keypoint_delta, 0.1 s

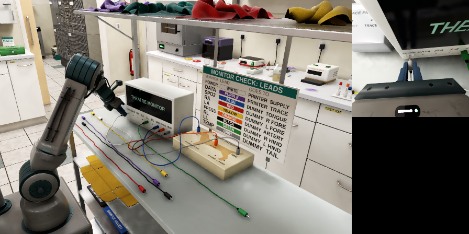R -264 523 1238, 40 82 41, 72 0 -70, 12. Base. Camera 1437, 0 40 92, 100 -1 0

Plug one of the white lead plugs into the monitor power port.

R504500504508500492492500508 B500500500
